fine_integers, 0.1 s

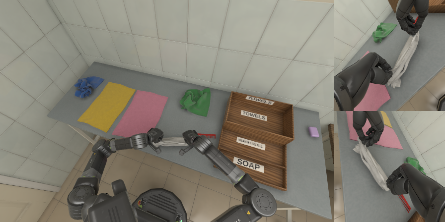R 492 -99 86, 0 0 -100, 70 72 0, 0, tips 14 50 120, 17 58 126, 3 55 125, -12 49 122, -27 52 109. L 450 70 84, 1 0 -100, -97 26 -1, 0, tips 15 -47 121, 18 -58 125, 4 -54 124, -12 -51 122, -27 -53 109. Base. Camera 140 -170 1010, 48 24 -84, 35 -94 -7
49218,-9914,8600,-11811,-29108,15,0,1439,4987,12003,1711,5756,12568,336,5468,12530,-1246,4938,12186,-2717,5171,10935,44984,7003,8393,-19098,24869,-140,0,1481,-4735,12050,1771,-5823,12527,383,-5409,12353,-1226,-5127,12161,-2723,-5308,10922,0,0,0

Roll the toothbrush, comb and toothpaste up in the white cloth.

50315,-9799,9580,-12187,-28940,15,0,1890,7015,10868,1929,3710,11670,464,4618,12106,-1246,4931,12187,-2705,5169,10936,45943,7510,9185,-18489,25426,-50,0,1858,-6737,10920,1945,-3883,11717,488,-4935,12107,-1227,-5121,12162,-2720,-5303,10923,1,-9,-1
